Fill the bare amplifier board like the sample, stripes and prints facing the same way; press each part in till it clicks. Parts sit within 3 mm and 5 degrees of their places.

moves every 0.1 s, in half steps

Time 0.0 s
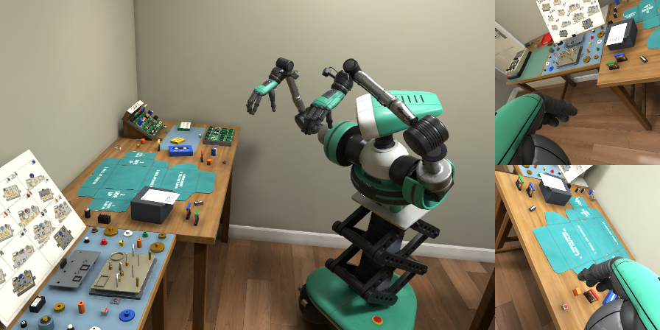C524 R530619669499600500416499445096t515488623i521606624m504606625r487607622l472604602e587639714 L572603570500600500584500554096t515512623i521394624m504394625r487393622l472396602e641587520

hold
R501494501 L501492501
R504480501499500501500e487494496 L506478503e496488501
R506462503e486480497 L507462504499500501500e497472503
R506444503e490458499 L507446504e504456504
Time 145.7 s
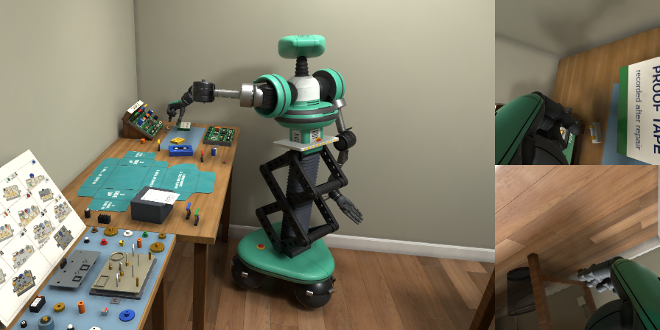C524 R671775716538501408560576526096t515488623i521606624m504606625r487607622l472604602e645672736 L413673774472591470573500432035t515489625i515423626m506456574r490460567l479461559e461609689

Lt500490500i500504500
Lt500499500i500507499r500500499
Lt500501500i500501500
Lt500500499i500501500
Lt500494499i500504499m500500499
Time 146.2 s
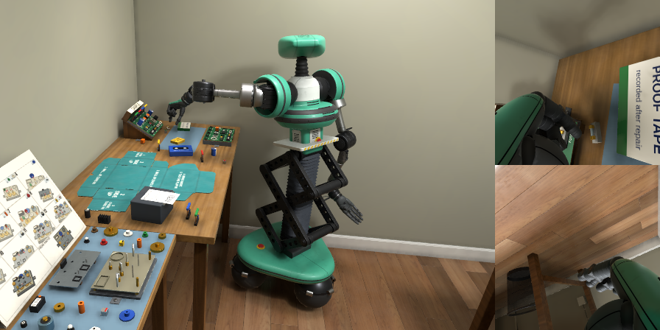C524 R671775716538501408560576526096t515488623i521606624m504606625r487607622l472604602e645672736 L413673774472591470573500432025t515482624i515428626m506456574r490460566l479461559e461609689

L497500500501504499500t500498500i500499500m500501500
L493498501504510493500t500498500i500498500m500500501
L487498504504518487500m500500501
L482498504507526484500
L477502506510532482500
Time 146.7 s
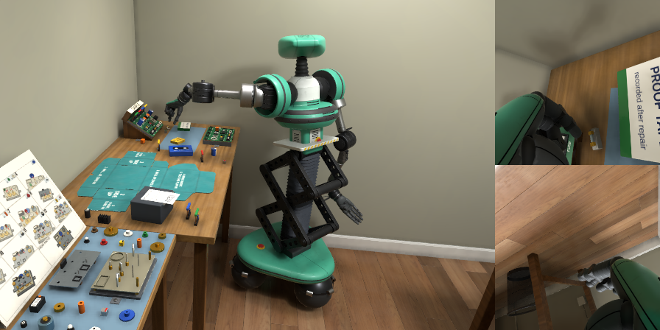C524 R671775716538501408560576526096t515488623i521606624m504606625r487607622l472604602e645672736 L410673775476594477562497422023t515479624i515427625m506456575r490460566l479461559e461609687

L476500504513534482500e497500486
L477500506513532482500
L479500507513530484500
L483506506511524486500
L486506503510518490500
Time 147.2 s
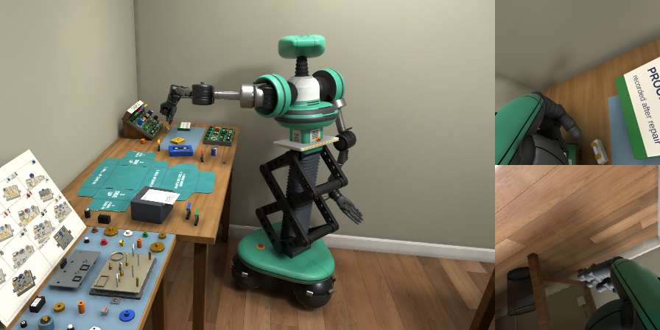C524 R671775716538501408560576526096t515488623i521606624m504606625r487607622l472604602e645672736 L406674777486599492541498409023t515479624i515427625m506456575r490460566l479461559e460611685

L492506503507512493500
L496504501
hold
L500500500
hold
L500500500500502500500
hold
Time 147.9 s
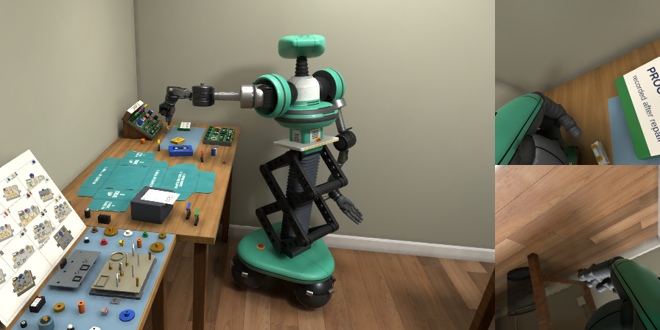C524 R671775716538501408560576526096t515488623i521606624m504606625r487607622l472604602e645672736 L405675777488599495537500407023t515479624i515427625m506456575r490460566l479461559e461612685

hold
L500520500
L500538500501500501500
L501542499
L500530500
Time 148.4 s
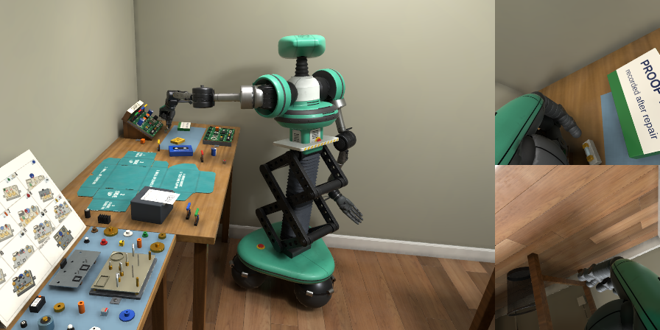C524 R671775716538501408560576526096t515488623i521606624m504606625r487607622l472604602e645672736 L405681777487599495537500407023t515479624i515427625m506456575r490460566l479461559e461615686

L500520500
L500512500
hold
hold
Lt500498500i500502500
Lt500496500i500504500
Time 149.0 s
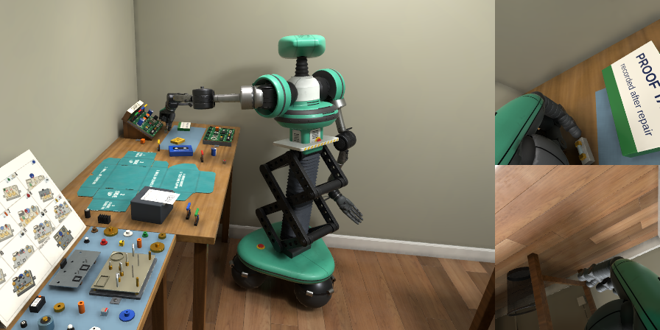C524 R671775716538501408560576526096t515488623i521606624m504606625r487607622l472604602e645672736 L405684777487599496537501407022t515479624i515427625m506456575r490460566l479461559e461616686

Li500505500
Lt500496500i500505500
Li500505500
Lt500497500i500506500
Lt500497501
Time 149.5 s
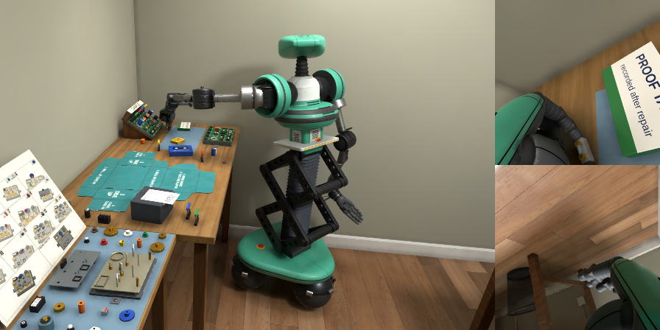C524 R671775716538501408560576526096t515488623i521606624m504606625r487607622l472604602e645672736 L405683778487599496537501407015t515474624i515431626m506457574r490460566l479461559e461616686

Lt500499500i501504499
Lt500495499i501507498m500500498r500500499l500500499
Lt501490497i502511497m500500497r500500497l500500497
Lt501489497i502511497m500500497l501500497
L500494500t501488497i502512497m500500497r500500497
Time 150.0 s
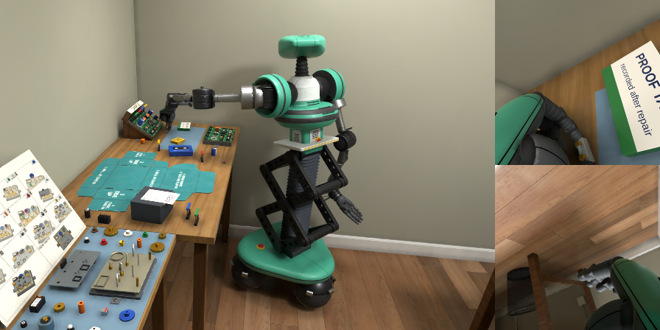C524 R671775716538501408560576526096t515488623i521606624m504606625r487607622l472604602e645672736 L405683777487599495537501407014t516473624i515433625m507456572r490460563l479461557e461616686

L500484500m500500497r500500497l501499498
L499468501m500500497l500500498
L499456501m500500497r500500497l500500498
L500452500m500500497l500500498
L500456500m500500497r500499497l500499498
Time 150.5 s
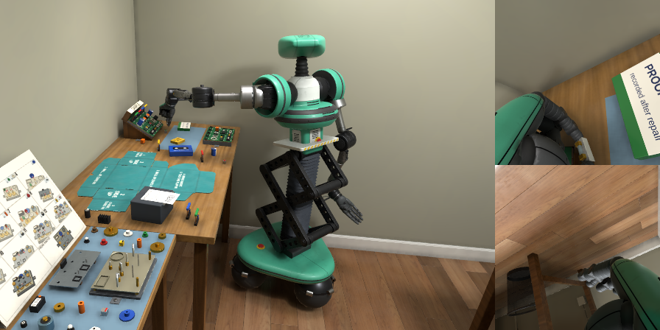C524 R671775716538501408560576526096t515488623i521606624m504606625r487607622l472604602e645672736 L405677777487599495537501407013t516473624i516433625m507456567r490460560l479461554e461613685

L500472500e499482499
Lm500500497r500499498l500499498
hold
hold
Lm500499499r499499499l500499499
hold
